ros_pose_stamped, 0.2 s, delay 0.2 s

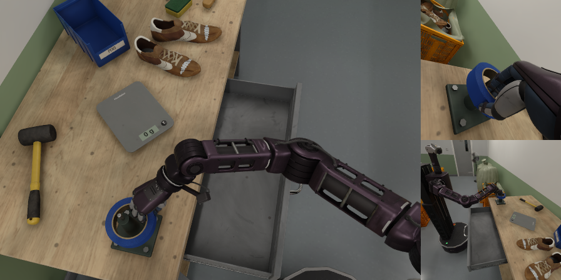R 648 -65 259, 18 19 -97, 57 78 26, 13, tips 13 23 105, 17 51 106, 4 47 106, -11 50 102, -24 45 92. Camera 408 64 1027, 20 -42 -88, -94 -35 -4
pose: {position: {x: 0.6476, y: -0.0654, z: 0.2594}, orientation: {x: 0.310, y: 0.942, z: 0.120, w: 0.055}}
gripper: {position: 0.0131}
thumb: {thumb_x: 0.0126, thumb_y: 0.0232, thumb_z: 0.1045}
index: {index_x: 0.0174, index_y: 0.0506, index_z: 0.1056}
middle: {middle_x: 0.0039, middle_y: 0.0471, middle_z: 0.1057}
ring: {ring_x: -0.0108, ring_y: 0.0500, ring_z: 0.1023}
little: {little_x: -0.0237, little_y: 0.0446, little_z: 0.0923}

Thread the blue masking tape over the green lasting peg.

pose: {position: {x: 0.6470, y: -0.0654, z: 0.2069}, orientation: {x: 0.310, y: 0.942, z: 0.120, w: 0.055}}
gripper: {position: 0.0000}
thumb: {thumb_x: 0.0126, thumb_y: 0.0463, thumb_z: 0.0965}
index: {index_x: 0.0170, index_y: 0.0385, index_z: 0.1014}
middle: {middle_x: 0.0039, middle_y: 0.0398, middle_z: 0.1022}
ring: {ring_x: -0.0099, ring_y: 0.0481, ring_z: 0.1014}
little: {little_x: -0.0233, little_y: 0.0449, little_z: 0.0919}
